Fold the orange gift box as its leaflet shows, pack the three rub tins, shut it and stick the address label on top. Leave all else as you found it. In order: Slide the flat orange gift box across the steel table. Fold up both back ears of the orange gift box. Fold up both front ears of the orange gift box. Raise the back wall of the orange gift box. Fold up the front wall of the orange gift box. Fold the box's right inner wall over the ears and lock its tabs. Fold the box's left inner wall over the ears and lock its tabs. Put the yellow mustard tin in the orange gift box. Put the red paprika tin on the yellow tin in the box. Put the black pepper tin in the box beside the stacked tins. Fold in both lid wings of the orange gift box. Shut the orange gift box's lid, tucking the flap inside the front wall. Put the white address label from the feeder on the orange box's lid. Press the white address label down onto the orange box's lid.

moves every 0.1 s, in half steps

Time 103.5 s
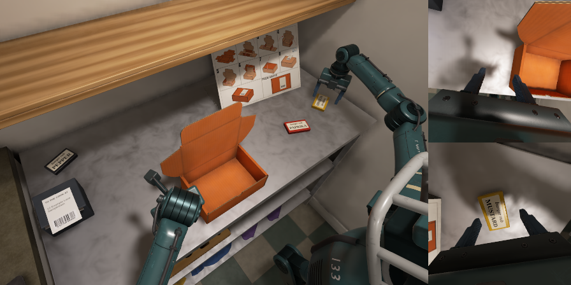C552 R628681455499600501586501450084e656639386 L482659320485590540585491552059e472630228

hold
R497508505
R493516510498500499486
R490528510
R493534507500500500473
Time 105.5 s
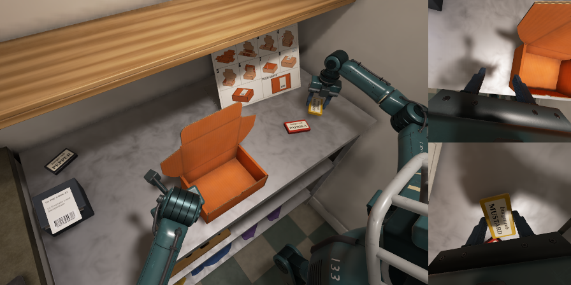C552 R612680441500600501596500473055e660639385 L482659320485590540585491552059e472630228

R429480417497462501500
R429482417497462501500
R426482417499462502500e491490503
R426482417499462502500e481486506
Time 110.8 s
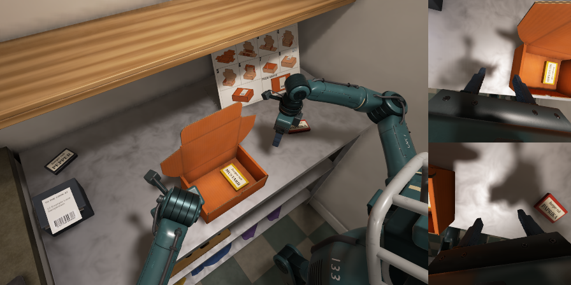C552 R565669390500600500545500590077e638632389 L482659320485590540585491552059e472630228

R580532575498448499500
R577532575498450499500
R575532574500450500508
R572532575501450498500e552514488
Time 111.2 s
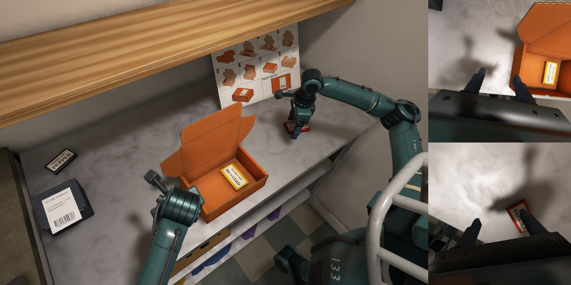C552 R583677408500600500504500600085e652638387 L482659320485590540585491552059e472630228

R568530571501452498500
R552522555500462500500
R535516537500474500500
R518508520501486498500
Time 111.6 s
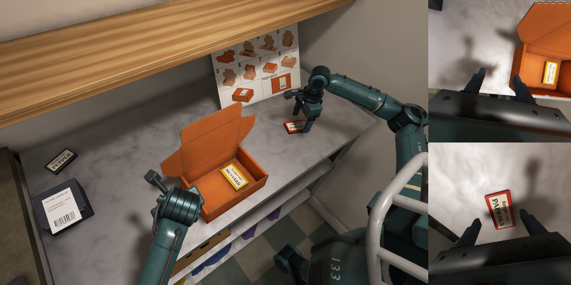C552 R593681419500600500479500598085e659640385 L482659320485590540585491552059e472630228

hold
hold
hold
R497510501500500500496
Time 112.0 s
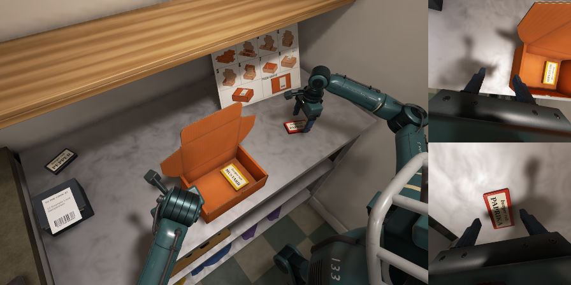C552 R593682419500600500478500598085e659641385 L482659320485590540585491552059e472630228

R494520501499500502484
R494528501
R494530501500500500479
R497524501
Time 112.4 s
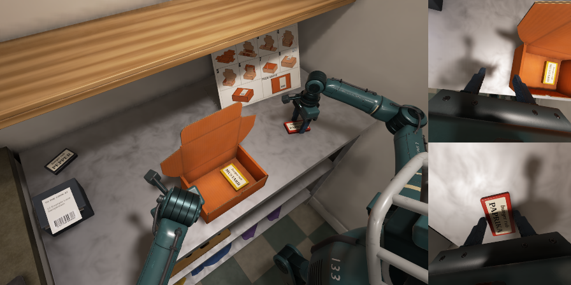C552 R592688419500600500478500598056e658642386 L482659320485590540585491552059e472630228

R498514499500500500484
R500508500
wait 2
R500504500
R497494498500502500500
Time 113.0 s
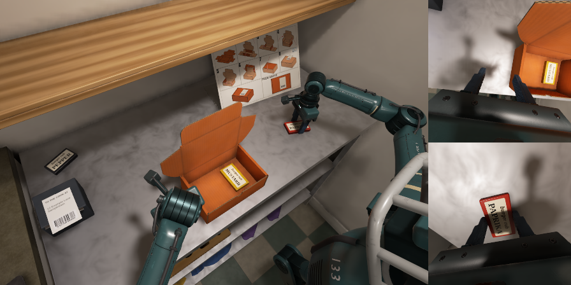C552 R592688419500600500478500598055e658642386 L482659319485590540585491552059e472630228

R492480490500506500500
R478464472502516501500
R461458454502526501500
R444462440500536500500e471478507
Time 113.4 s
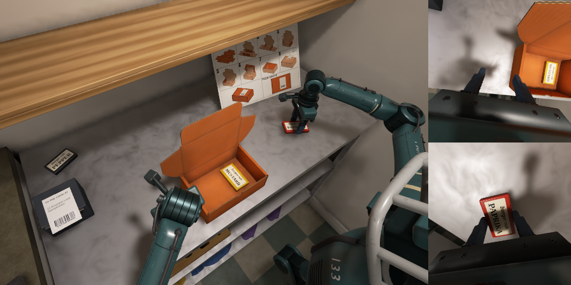C552 R588682414500600501489499599055e656641386 L482659320485590540585491552059e472630228

R434466430500542500500
R429468427500544500500
R426470427499544502500
R425472429499544502500
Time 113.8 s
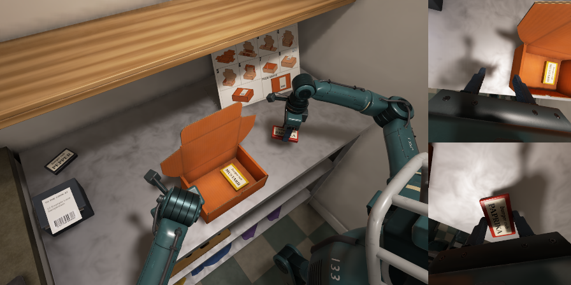C552 R571674396500600500525500597055e646636388 L482659320485590540585491552059e472630228

R425472429500544500500e432472504
R425472429500546500500e430470500
R425472429500546500500e426468495
R424470428500546500500
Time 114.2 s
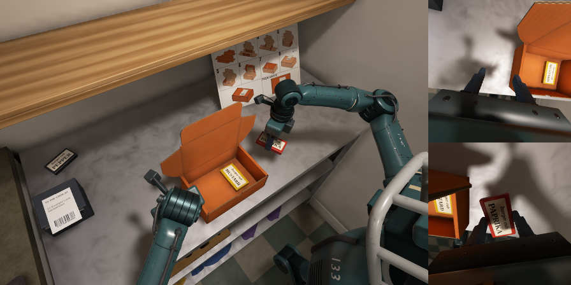C552 R555668381501600500556500583055e630630388 L482659320485590540585491552059e472630228

R424472430502544501500
R420480433501544503500
R418488436499542502500
R415496441500532500500e413480467
